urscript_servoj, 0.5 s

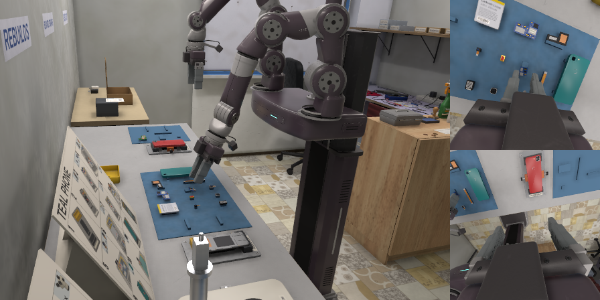R joints 8 1 13 122 0 44 -8, 345 -228 283, 0 0 -100, 0 -100 0, 94. L joints -20 5 83 76 54 -11 -27, 415 96 47, 40 1 -92, 14 -99 5, 26. Torso joints 754. Base. Camera 690 1092 534, -32 -88 -35, -94 32 6
servoj([0.1366, 0.0126, 0.2346, 2.1286, 0.0000, 0.7668, -0.1368]) # right
rq_move(0) # right
servoj([-0.3466, 0.0840, 1.4534, 1.3248, 0.9450, -0.1837, -0.4716]) # left
rq_move(184) # left
set_torso([0.754])
set_base([0.000, 0.000, 0.0000])

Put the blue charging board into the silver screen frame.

servoj([-0.3229, 0.1604, 1.5035, 1.1943, 0.9008, -0.1745, -0.4491]) # left
set_base([0.000, 0.000, -0.0001])
